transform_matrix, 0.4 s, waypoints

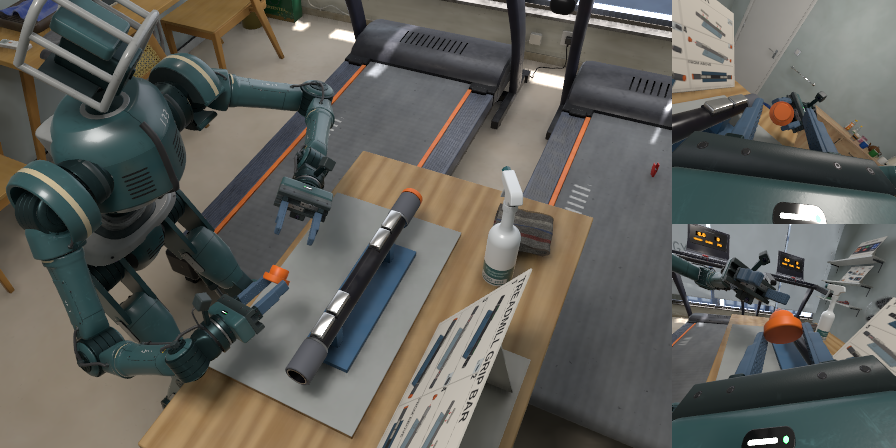R 492 -124 173, 26 96 8, 87 -27 42, 49. L 487 -24 219, 36 -93 3, -86 -32 39, 56. Base. Camera 998 -666 1082, -38 58 -72, 87 48 -7
right matrix: -0.422 0.868 0.262 0.492 0.041 -0.270 0.962 -0.124 0.906 0.417 0.078 0.173; gripper: 0.049
left matrix: 0.354 -0.865 0.356 0.487 0.164 -0.318 -0.934 -0.024 0.921 0.389 0.029 0.219; gripper: 0.056
base: 0.000 0.000 0.000

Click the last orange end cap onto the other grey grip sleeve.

right matrix: -0.419 0.871 0.257 0.516 0.302 -0.133 0.944 -0.255 0.856 0.473 -0.207 0.140; gripper: 0.040
left matrix: 0.379 -0.843 0.382 0.485 -0.223 -0.483 -0.847 0.107 0.898 0.235 -0.371 0.222
